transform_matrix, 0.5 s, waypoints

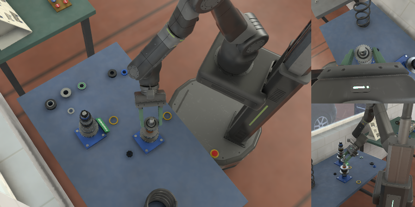R 231 422 197, -40 58 -71, 82 57 0, 57. Base. Camera 85 864 1397, 13 -39 -91, -89 -46 7
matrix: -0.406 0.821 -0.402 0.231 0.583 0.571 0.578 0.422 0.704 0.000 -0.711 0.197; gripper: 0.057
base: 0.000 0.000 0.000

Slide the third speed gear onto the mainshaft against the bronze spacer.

matrix: -0.406 0.821 -0.402 0.231 0.583 0.571 0.578 0.422 0.704 0.000 -0.710 0.153; gripper: 0.042
